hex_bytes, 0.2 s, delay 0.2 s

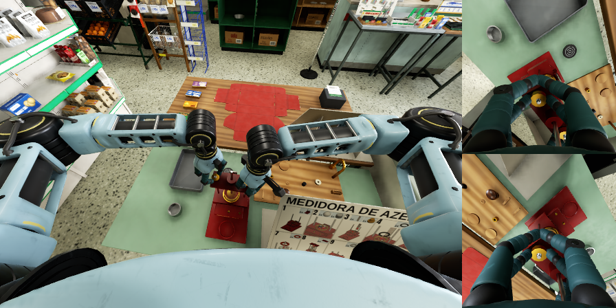R 68 479 190, 0 100 0, -76 0 -65, 0, tips 18 -3 130, 19 6 131, -19 18 131, -19 -18 130. L -67 479 234, 0 100 -1, 64 1 76, 0, tips 19 3 130, 19 -6 131, -19 -19 131, -19 18 130. Base. Camera 730, 0 84 55, 100 0 0

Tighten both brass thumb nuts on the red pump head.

7F981D7F77FE800960FFF800800800800800800800800800800800800800800800800800800FF0800800800800800800800800800800800800800800800
